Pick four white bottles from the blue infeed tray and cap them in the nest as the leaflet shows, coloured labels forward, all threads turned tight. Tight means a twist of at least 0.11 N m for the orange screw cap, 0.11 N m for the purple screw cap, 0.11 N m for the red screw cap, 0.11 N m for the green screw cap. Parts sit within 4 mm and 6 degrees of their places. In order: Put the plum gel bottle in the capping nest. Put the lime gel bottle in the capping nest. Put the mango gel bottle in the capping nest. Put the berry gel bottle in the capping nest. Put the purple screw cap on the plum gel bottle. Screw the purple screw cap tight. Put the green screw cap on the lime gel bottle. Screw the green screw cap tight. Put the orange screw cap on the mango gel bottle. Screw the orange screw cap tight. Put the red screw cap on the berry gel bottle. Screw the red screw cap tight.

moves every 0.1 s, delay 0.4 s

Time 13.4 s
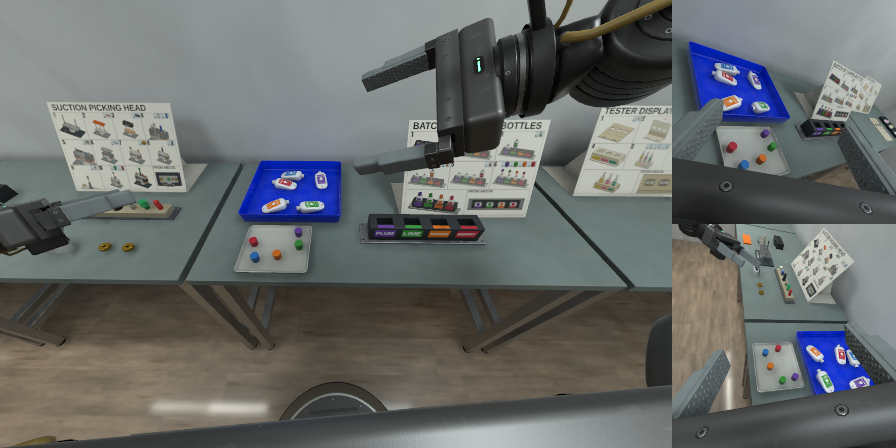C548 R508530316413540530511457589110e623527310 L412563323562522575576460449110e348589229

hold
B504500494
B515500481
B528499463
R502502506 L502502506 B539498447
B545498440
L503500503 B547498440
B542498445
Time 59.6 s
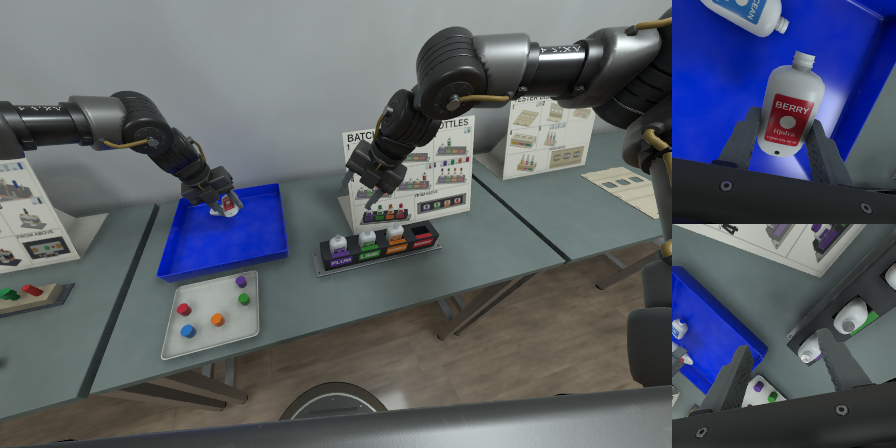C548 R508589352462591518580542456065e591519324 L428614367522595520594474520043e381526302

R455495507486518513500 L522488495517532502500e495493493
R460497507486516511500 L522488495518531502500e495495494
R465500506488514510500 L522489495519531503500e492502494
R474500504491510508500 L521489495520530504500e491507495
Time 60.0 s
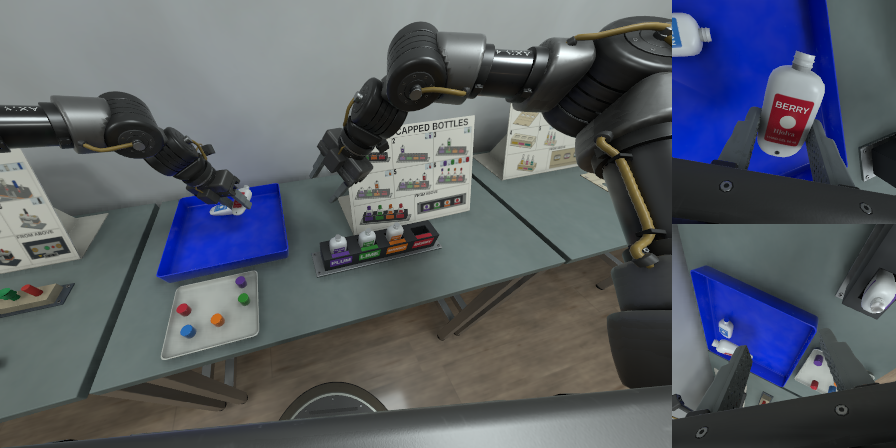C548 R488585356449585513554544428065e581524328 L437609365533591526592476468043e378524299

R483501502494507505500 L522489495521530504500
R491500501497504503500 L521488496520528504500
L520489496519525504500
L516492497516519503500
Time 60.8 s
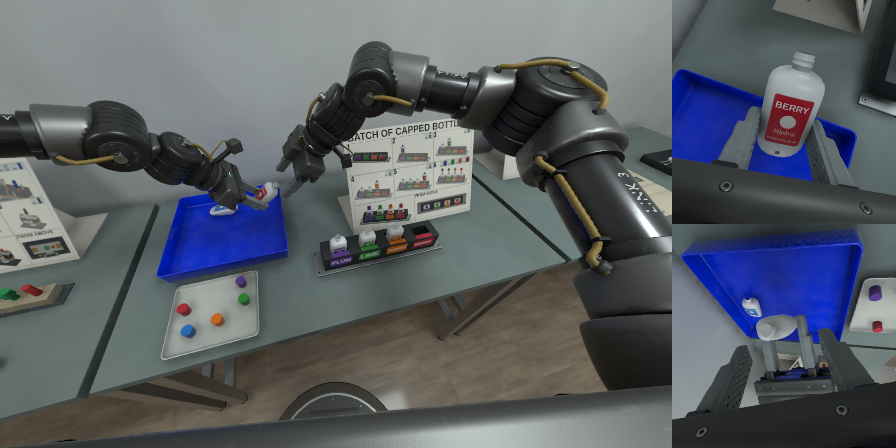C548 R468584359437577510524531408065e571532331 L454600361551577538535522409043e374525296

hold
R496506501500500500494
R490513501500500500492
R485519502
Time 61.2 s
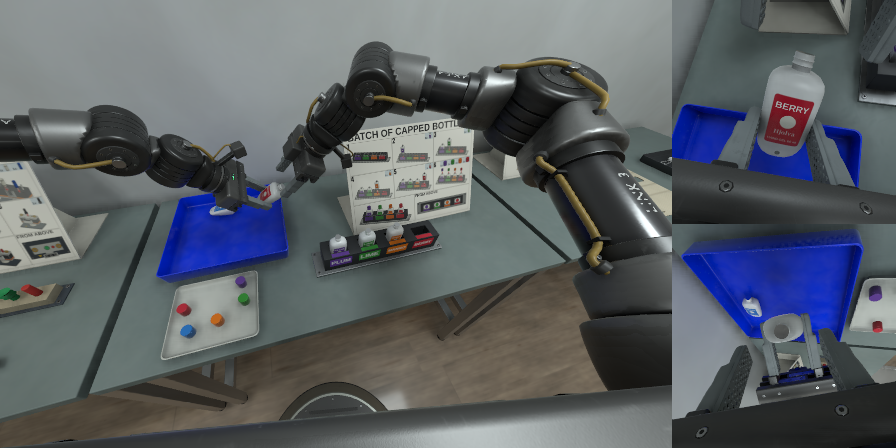C548 R468585359437577510524531408065e571532331 L457599361554575539525529408043e374525296

R483520502
R486516502
R491510501 L501499499
R497504501
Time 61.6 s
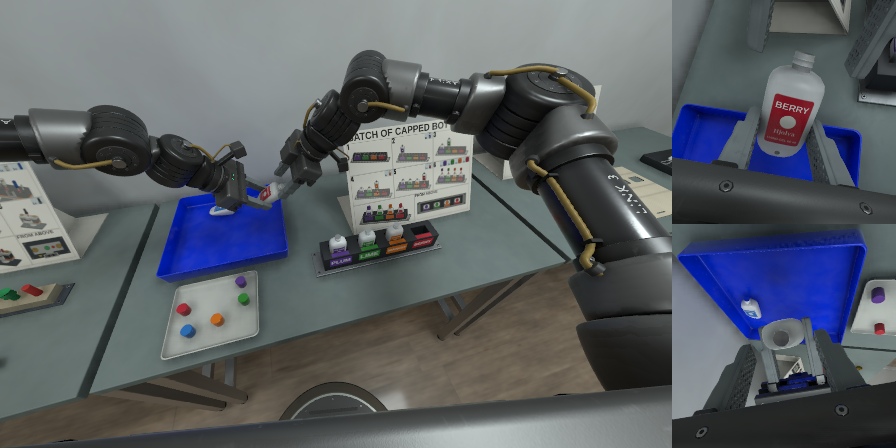C548 R464590360437577509524531408057e567535332 L456599361554575539526529408043e374525296

hold
hold
R500500499500500500460
R500500499500500499460
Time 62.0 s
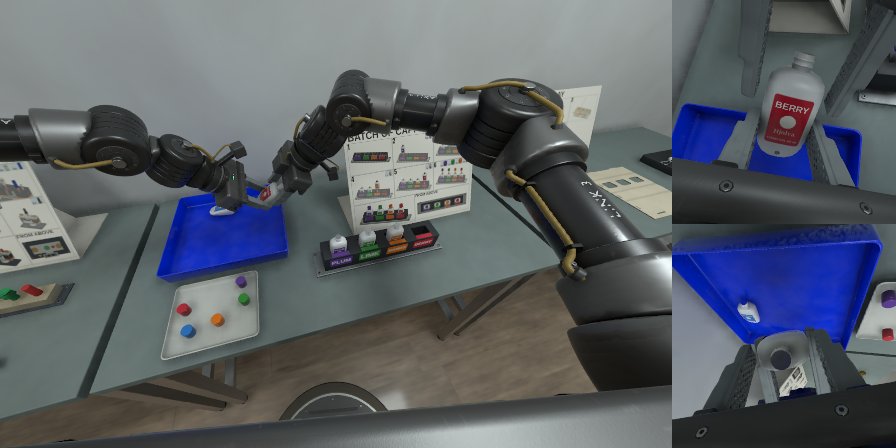C548 R460594360437577510524531408057e563539332 L457599361554575539526529408043e374525296

R500500500500500500460
R500500500500500500460
R500500500500500500490
R500500500500500500490
R500500500500500500490
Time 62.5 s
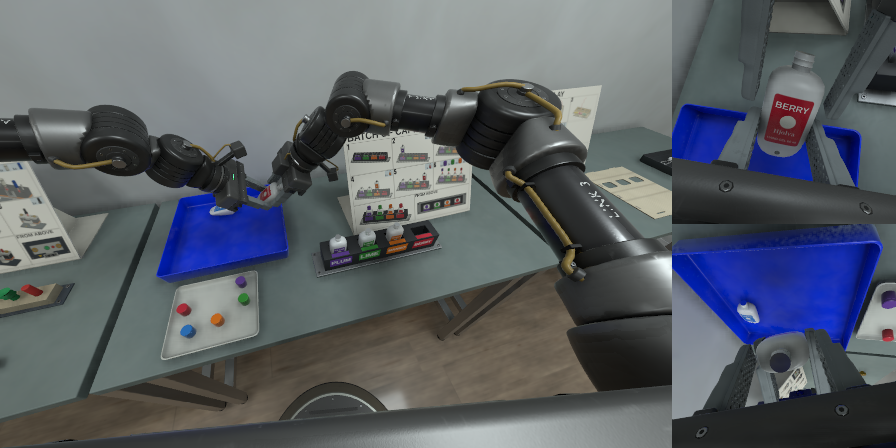C548 R460594360437577510524531408045e563538332 L457599361554575539525529408043e374525296

hold
hold
hold
hold
L500500500500500500519
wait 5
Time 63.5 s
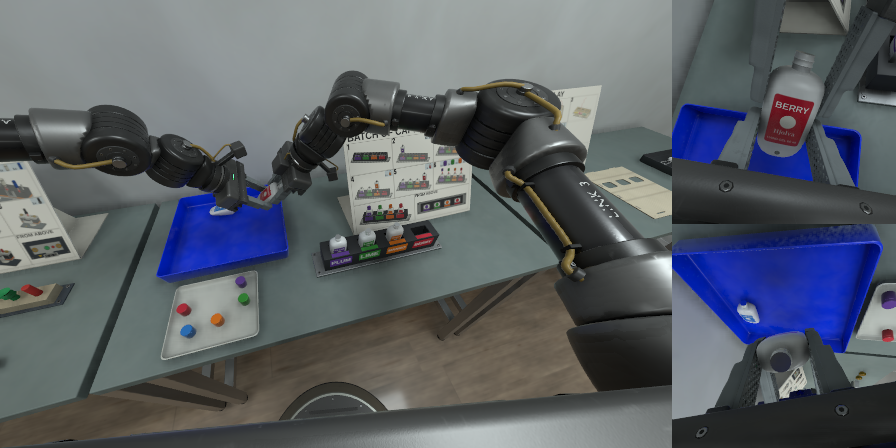C548 R460594360437577509524531408043e563539333 L457599361554575539526529408043e374525296

R504498499501499499500 L499498499
R510495499503497498500 L497496498500500501500
R521492499507494496500 L493494496500499503500
R535488499510490493500 L488493494499498505500
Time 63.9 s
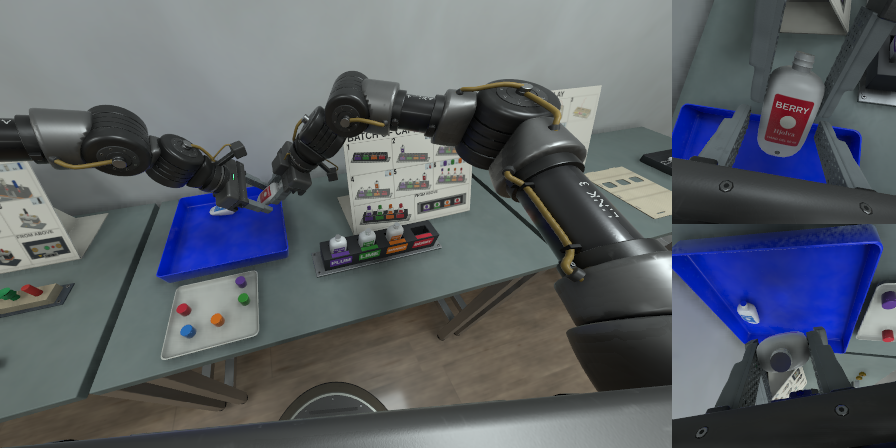C548 R460594360437577510524531408043e563539332 L457599361554575539526529408062e374525296

R548487498513486490500 L480492493498497509500
R556488497515482488500e535469489 L472493493497495515500
R560491496515481486500 L465494495496493520500
R563493496515480486500 L460496497495491523500e519475502
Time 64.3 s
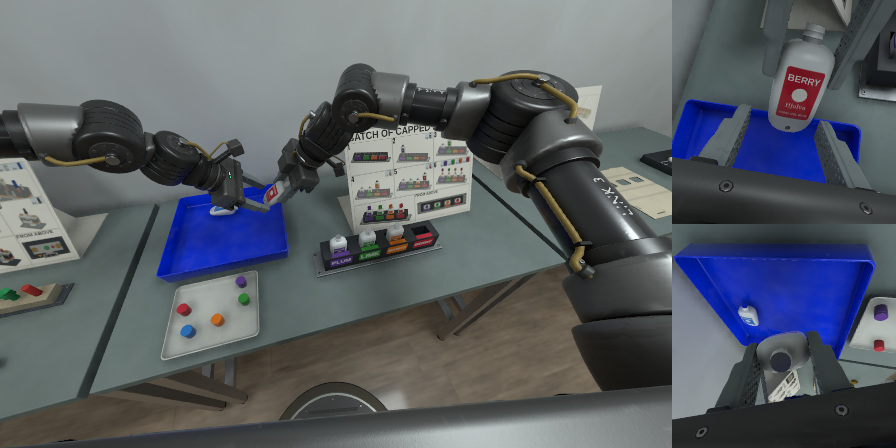C548 R469592360441580512534538414043e569534331 L453597359550577539526530408062e374522294

R564496496514480486500 L461498498495491523500e522479506
R564499496513480485500 L466499499496493521500
R564501495512479484500 L474498499497494517500
R564503495511478484500 L482498499497496512500
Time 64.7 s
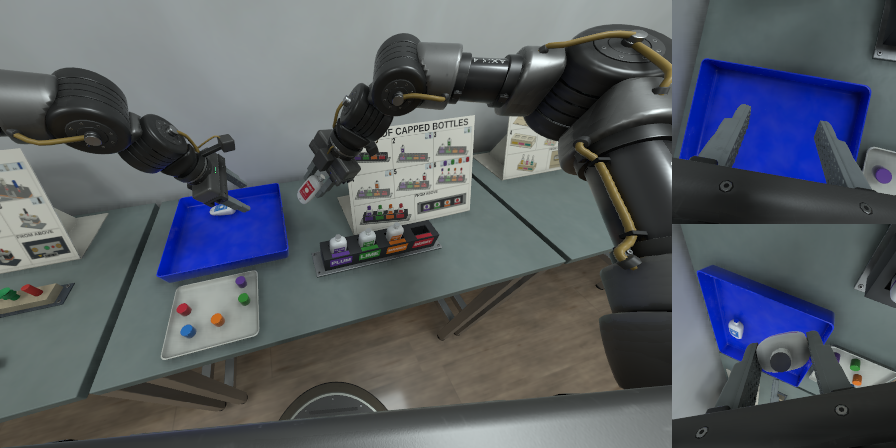C548 R493587359453587516562546436043e584522327 L439595357525589538527531409062e378512292

R564505495510478484500e533489481 L490498500498498507500e508498505
R564508495510478484500e532491480 L495500500
R561513495509478484500e530496482
R558518495507478484500e526502485
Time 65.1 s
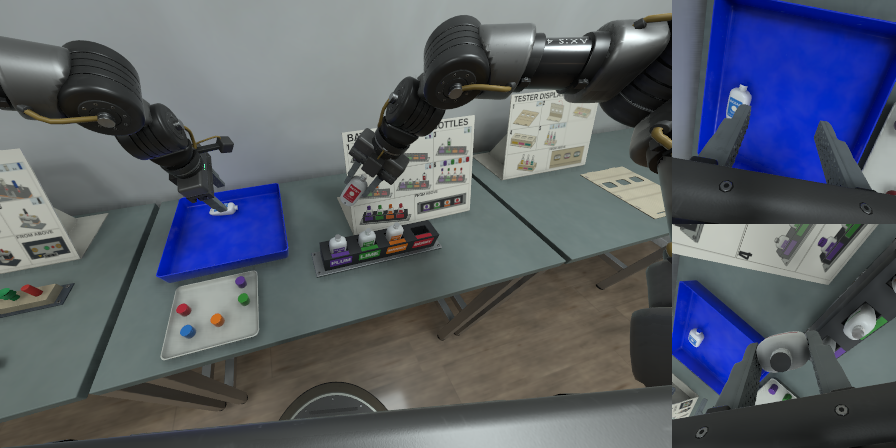C548 R520588357466592520586539467043e600516319 L428594357501594535527533409062e385506294

R552523495506479484500e522506489
R544527497505481485500e516509494
R531526498504485488500e509509498
R517520499503490492500
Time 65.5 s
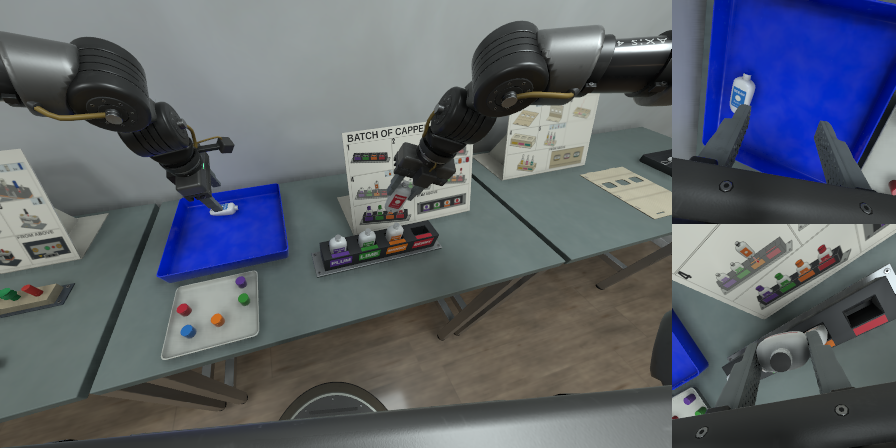C548 R546593355481595524598519502043e613515311 L427594357498594534526533409062e386507295

R507512499501495496500
R503504499500498498500
hold
R500499500
